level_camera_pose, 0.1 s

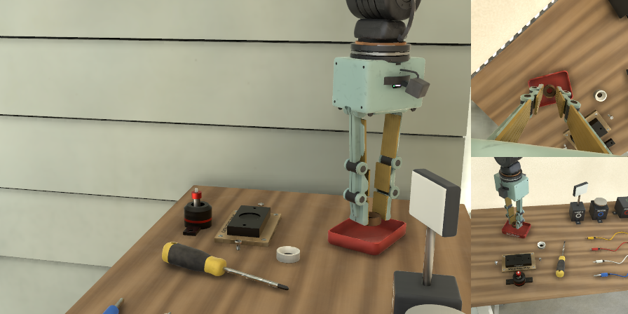R 222 326 947, 0 100 0, -86 0 -50, 35. Camera 1234, 0 25 97, 100 0 0
R555581487500600500414500450035

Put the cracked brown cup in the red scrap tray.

R556586487500600500417500445032
